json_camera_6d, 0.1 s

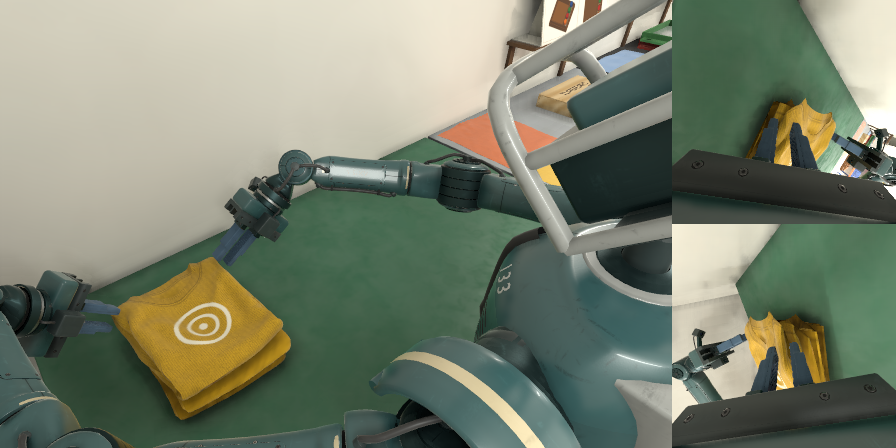R -204 58 832, -64 77 3, 51 39 76, 18. L -368 151 724, 35 25 90, 39 -91 11, 18. Base. Camera 638, -1 -79 -62
{"right": {"position": [-0.204, 0.058, 0.832], "rotation": [-0.575, -0.503, 0.645, 0.515, 0.390, 0.764], "gripper": 0.018}, "left": {"position": [-0.368, 0.151, 0.724], "rotation": [-0.853, -0.315, 0.415, 0.390, -0.914, 0.108], "gripper": 0.018}, "base": [0.000, 0.000, 0.000]}

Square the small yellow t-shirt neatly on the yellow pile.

{"right": {"position": [-0.197, 0.052, 0.831], "rotation": [-0.576, -0.502, 0.645, 0.515, 0.391, 0.763], "gripper": 0.018}, "left": {"position": [-0.371, 0.150, 0.716], "rotation": [-0.853, -0.315, 0.416, 0.391, -0.914, 0.109], "gripper": 0.019}, "base": [0.000, 0.000, 0.000]}
